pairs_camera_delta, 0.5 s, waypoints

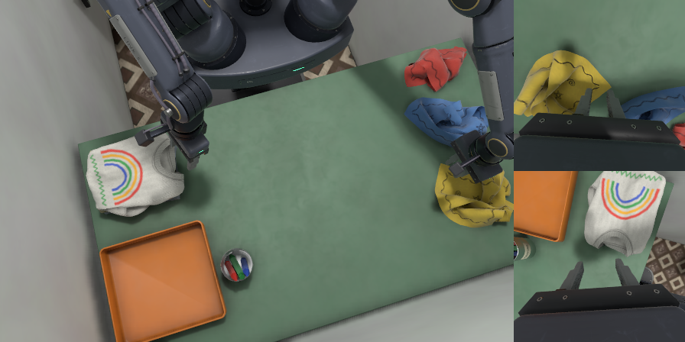R -168 -40 861, -21 39 90, -60 -78 21, 60. L 509 -9 966, 1 26 97, -42 -88 24, 27. Base. Camera 984, 0 -25 -97

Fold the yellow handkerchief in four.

R: position x=+0 y=+0 z=+0 | L: position x=+0 y=+9 z=+35 rotation rx=+0.1 ry=-0.2 rz=-0.1
